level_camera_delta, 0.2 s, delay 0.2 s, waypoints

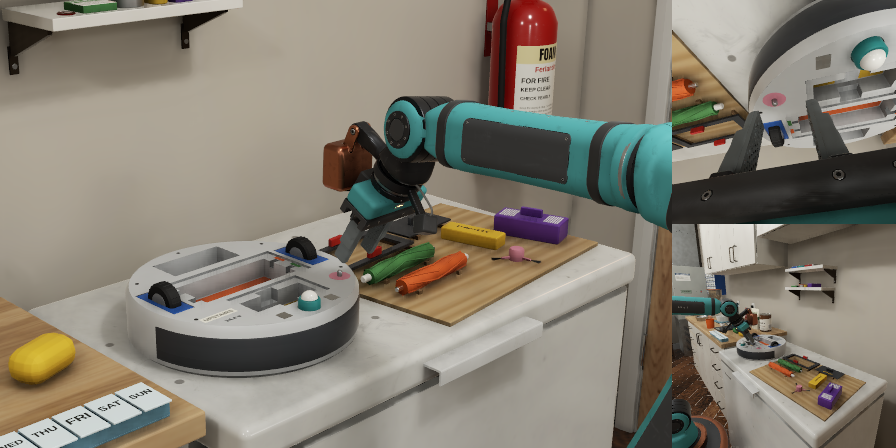R 33 547 1477, -37 86 35, -69 0 -72, 43. Camera 684, 0 33 94, 100 -1 0

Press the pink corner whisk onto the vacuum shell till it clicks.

R590510590501517500503
